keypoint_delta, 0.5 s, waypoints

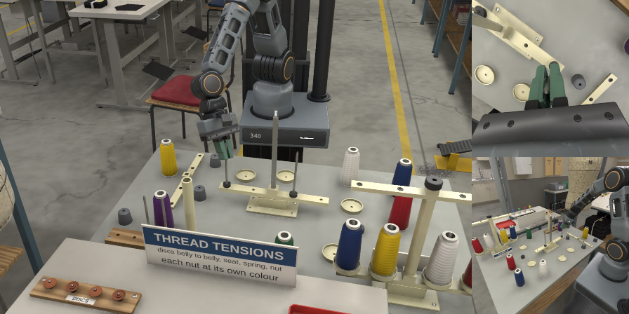R -38 628 1012, 24 89 -39, -85 0 -52, 5. Camera 1566, -1 53 85, 100 2 0

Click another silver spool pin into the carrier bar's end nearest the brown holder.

R500504500511501507489501493
